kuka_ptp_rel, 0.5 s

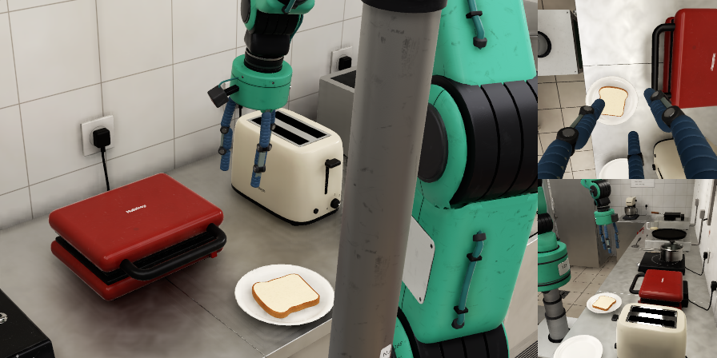R joints 22 -4 29 103 6 47 23, 588 -204 1234, 11 4 -99, 75 65 11, 65. Torso joints 256. Camera -357 632 1902, 64 -60 -48, -67 -74 4

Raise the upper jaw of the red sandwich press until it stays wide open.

PTP_REL {A1 -3.93, A2 5.16, A3 3.23, A4 -1.30, A5 1.43, A6 -10.01, A7 21.95}
GRIP(55.9)
